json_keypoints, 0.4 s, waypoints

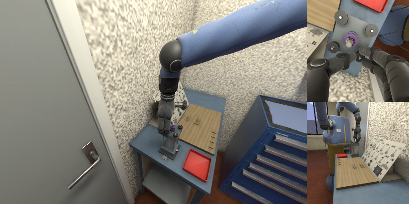R 545 34 197, 1 0 -100, -100 5 -1, 7, tips 0 -15 174, 15 11 176, -15 19 178. Base. Camera 143 12 619, 81 17 -55, 20 -98 0
{"arm": {"points": [543.8, 34.3, 317.2, 558.3, 33.3, 197.3, 530.9, 34.8, 197.1], "thumb": [0.0, -14.8, 174.3], "index": [15.2, 11.5, 175.9], "middle": [-15.2, 18.9, 177.7]}, "base": [0.0, 0.0, 0.000]}

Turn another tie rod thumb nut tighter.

{"arm": {"points": [544.1, 36.8, 316.9, 554.2, 33.4, 197.0, 535.6, 40.8, 196.9], "thumb": [0.0, 11.8, 160.0], "index": [15.2, -6.6, 167.3], "middle": [-15.2, -8.7, 165.2]}, "base": [-0.1, 0.1, 0.001]}
